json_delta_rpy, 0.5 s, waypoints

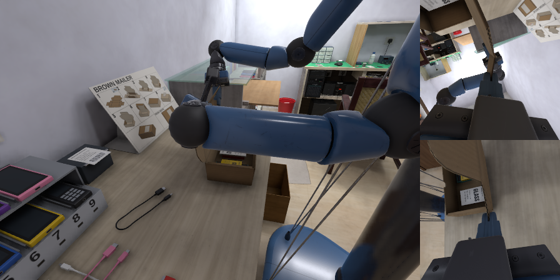R 532 -144 992, -18 55 -82, 98 16 -11, 2. L 476 94 1068, 28 -93 -23, 86 14 49, 2. Base. Camera 266 567 1266, 34 -79 -51, -93 -37 -3

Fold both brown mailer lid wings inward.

{"right": {"position": {"x": 0.3, "y": -0.3, "z": -0.2}, "rotation": {"roll": 0.0, "pitch": 0.2, "yaw": 0.0}, "grip": 0.00}, "left": {"position": {"x": -10.8, "y": -1.1, "z": -10.9}, "rotation": {"roll": 3.1, "pitch": -20.0, "yaw": -0.1}, "grip": 0.00}, "base": {"forward": 0.1, "left": 0.0, "turn_left": 0.0}}
